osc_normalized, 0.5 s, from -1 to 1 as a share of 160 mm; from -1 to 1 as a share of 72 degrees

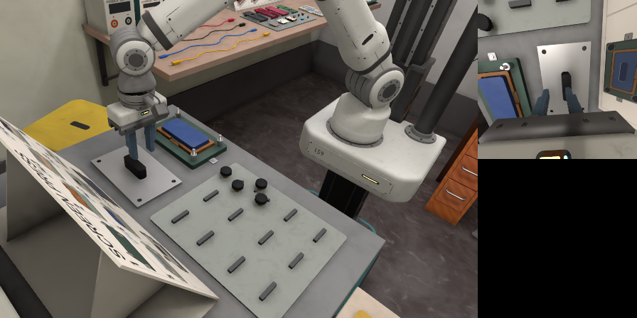R 591 -282 60, -1 0 -100, 100 -6 -1, 32. Camera 943 222 544, -63 -44 -63, -64 76 11

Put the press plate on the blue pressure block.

[0.111, -0.005, -0.039, 0.000, 0.000, 0.000, 0.42]
